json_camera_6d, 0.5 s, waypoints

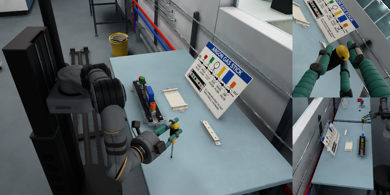R 111 113 957, 66 -35 67, 7 -85 -52, 39. Base. Camera 846, 0 -81 -59
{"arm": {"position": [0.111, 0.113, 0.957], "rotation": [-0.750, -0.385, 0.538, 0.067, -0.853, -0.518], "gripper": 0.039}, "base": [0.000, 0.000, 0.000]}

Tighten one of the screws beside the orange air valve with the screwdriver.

{"arm": {"position": [0.115, 0.115, 0.964], "rotation": [-0.756, -0.377, 0.535, 0.290, -0.926, -0.242], "gripper": 0.036}, "base": [0.000, 0.000, 0.000]}
